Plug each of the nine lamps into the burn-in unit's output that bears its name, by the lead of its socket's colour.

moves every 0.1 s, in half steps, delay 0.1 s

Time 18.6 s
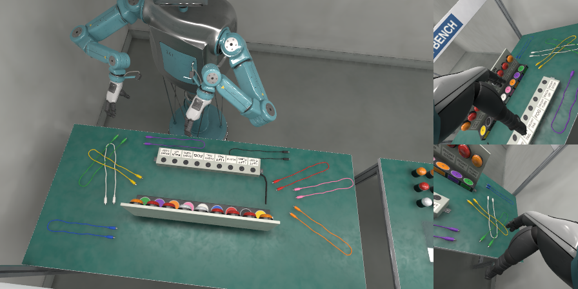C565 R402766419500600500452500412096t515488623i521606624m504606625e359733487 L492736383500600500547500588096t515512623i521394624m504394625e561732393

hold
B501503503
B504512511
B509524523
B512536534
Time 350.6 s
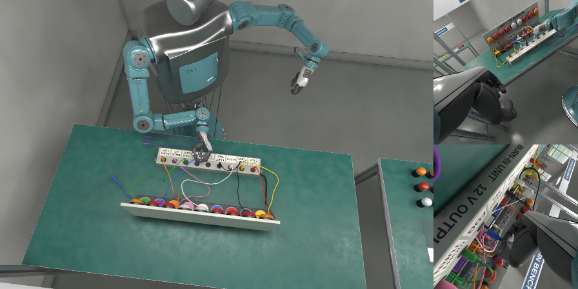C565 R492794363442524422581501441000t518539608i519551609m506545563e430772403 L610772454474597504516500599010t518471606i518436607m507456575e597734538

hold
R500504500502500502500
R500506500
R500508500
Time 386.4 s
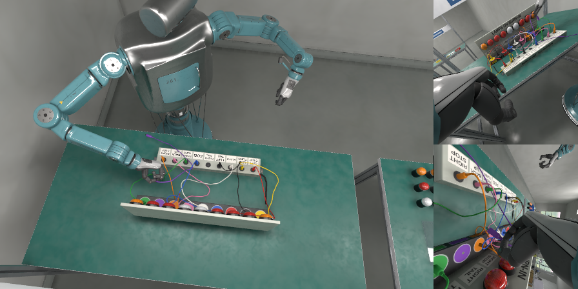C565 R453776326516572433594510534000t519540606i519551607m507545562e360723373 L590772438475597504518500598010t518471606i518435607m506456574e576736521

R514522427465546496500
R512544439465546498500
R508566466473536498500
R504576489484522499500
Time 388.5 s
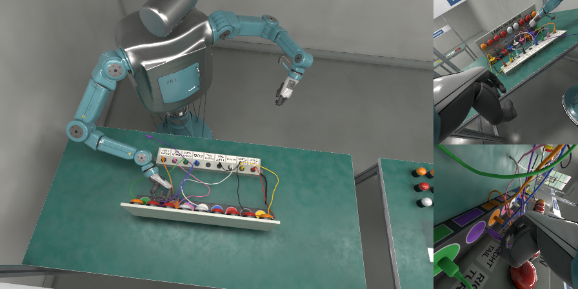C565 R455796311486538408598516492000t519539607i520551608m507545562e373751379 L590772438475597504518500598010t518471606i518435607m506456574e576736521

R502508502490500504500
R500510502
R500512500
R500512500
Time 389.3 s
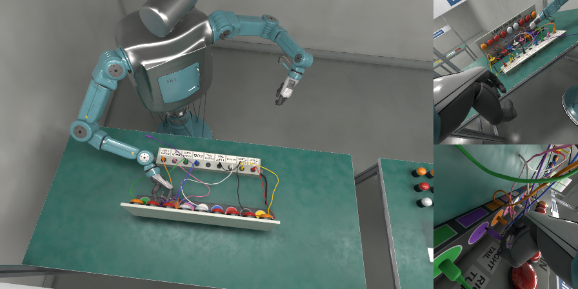C565 R456797310486532406598517491000t519539607i519551608m507545562e375754380 L590772438475597504518500598010t518471606i518435607m506456574e576736521

R497532505t503524482i505479482
R497536505t503526480i506478480
R497542507
R495546509
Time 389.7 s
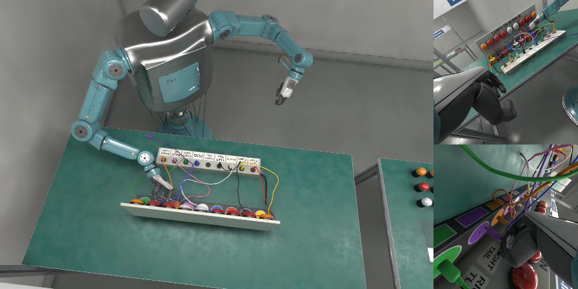C565 R456798309486531406598516491000t519540607i519551608m507545562e375755380 L590772438475597504518500598010t518471606i518435607m506456574e576736521

hold
Ri506477480
hold
hold
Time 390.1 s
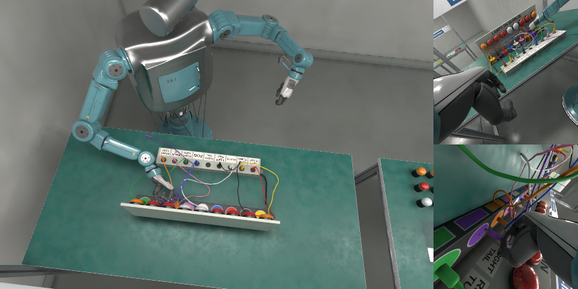C565 R457798310486532406598516491000t519540607i519552608m507545562e376755380 L590772438475597504518500598010t518471606i518435607m506456574e576736521

hold
hold
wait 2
R487532508
R487522508
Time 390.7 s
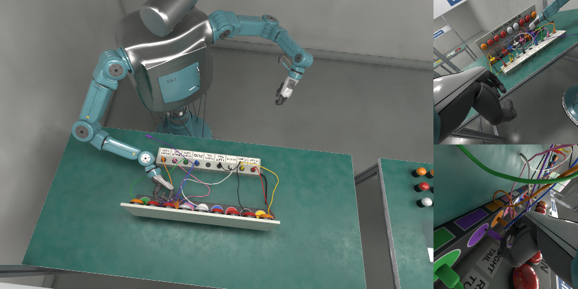C565 R457798310486532406598516491000t519540607i519552608m507545562e375755380 L590772438475597504518500598010t518471606i518435607m506456574e576736521

R489512506
R493504505
R496496503
R498490500
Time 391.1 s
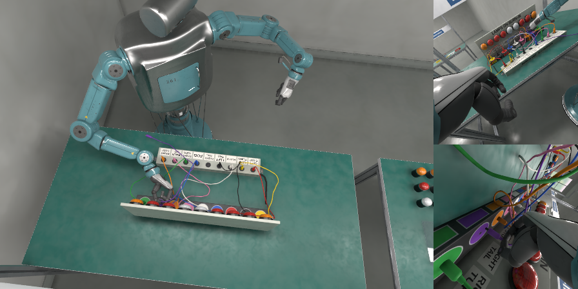C565 R455798311486534407598517491000t519540607i519551608m507545562e374753380 L590772438475597504518500598010t518471606i518435607m506456574e576736521

R500488500
R500490500t503522483i505480483
Rt502519487i504483487m500500499
Rt501515490i503486490
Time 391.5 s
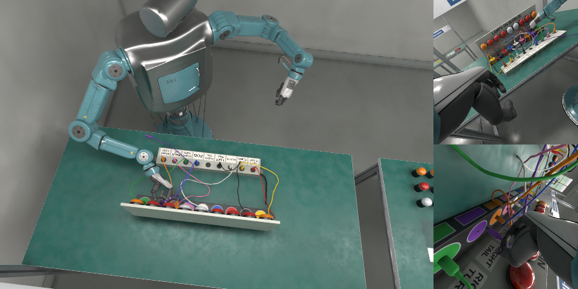C565 R455796311486534407598517491000t519540607i519551608m507545562e373753380 L590772438475597504518500598010t518471606i518435607m506456574e576736521

Rt501513492i503488492
hold
Rm500500501
hold
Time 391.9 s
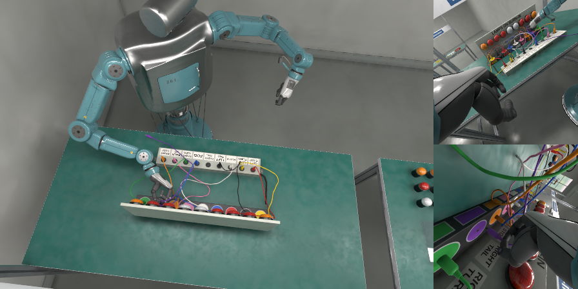C565 R455795311486534407598517491000t519540608i519551608m507545562e374753380 L590772438475597504518500598010t518471606i518435607m506456574e576736521

hold
hold
hold
R502502500
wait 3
R498502500496500501500
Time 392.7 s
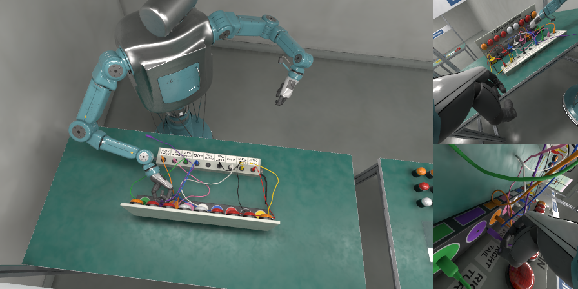C565 R455796311486534407598517491000t519540608i519551608m507545562e374753380 L590772438475597504518500598010t518471606i518435607m506456574e576736521

R498506500494500501500
R500508500
R500510498
R500512498
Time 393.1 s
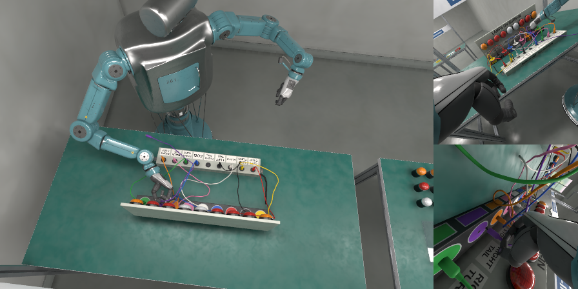C565 R455797311486531406598517491000t519540608i519551608m507545562e374754381 L590772438475597504518500598010t518471606i518435607m506456574e576736521

R500512500
R500514502t501515490i503486490
R498520502t502517488i504484488
R498524502502500500500t502519486i504482486
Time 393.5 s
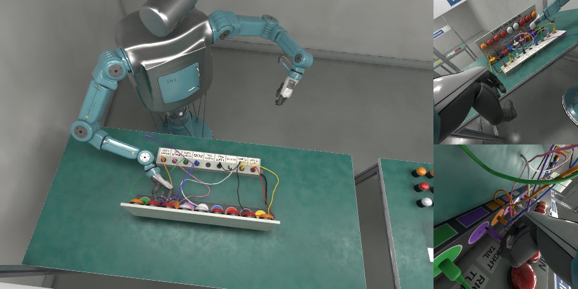C565 R456797310486530406598517491000t519540608i519551608m507545562e375755381 L590772438475597504518500598010t518471606i518435607m506456574e576736521

R497528505t503522484i505481484
R497534507t503524482i505479482
R497538507t503525479i506477479
R495542507
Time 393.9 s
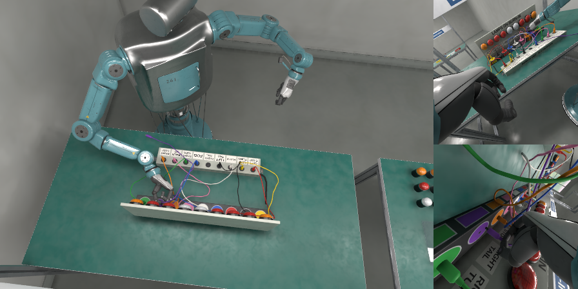C565 R456797310486529405598516491000t519540607i519551608m507545562e376756381 L590772438475597504518500598010t518471606i518435607m506456574e576736521

R493546507
R491544508i506477480
Rt503523482i505478482
Rt503524481m500500501
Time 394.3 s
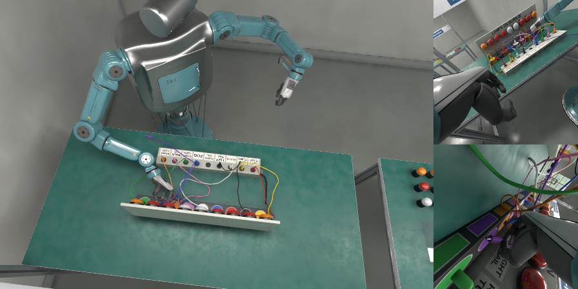C565 R455803310486531406598517491000t519540607i519552608m507545562e376757382 L589772438475597505518500598010t518471606i518435607m506456574e576736521

Ri505478481
Rt504525480i506477480
Ri506477479
R500504502
